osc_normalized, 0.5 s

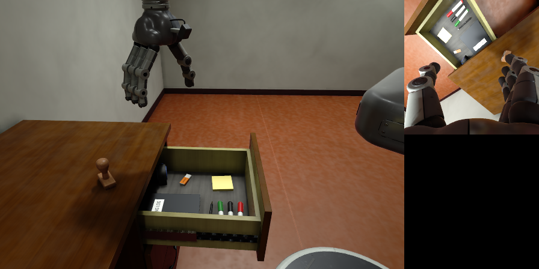R 570 274 424, 0 0 -100, 0 100 0, 143, tips 0 -85 177, 30 82 179, 0 82 179, -30 82 179. Camera 56 619 626, 64 -59 -49, -69 -73 -2

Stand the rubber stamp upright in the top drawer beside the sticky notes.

[0.054, 0.283, -0.099, 0.000, 0.000, 0.000, -0.44, 0.000, 0.060, 0.000, 0.000, -0.110, -0.002, 0.000, -0.110, -0.002, 0.000, -0.110, -0.002]
